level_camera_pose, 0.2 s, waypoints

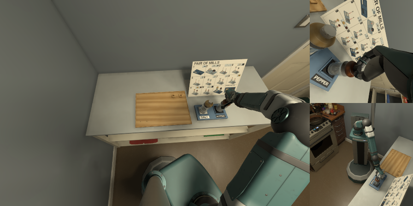R 514 703 398, 41 91 -1, 1 0 100, 20, tips 15 27 124, 23 62 125, 7 62 125. Base. Head 62 62. Camera 885, 0 88 47, 100 0 0
R629676350541591499501500600020t500500500i500500500m500500500 B500500500 E500500

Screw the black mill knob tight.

R629676349529596496515500599005t500503499i500498500m499497499
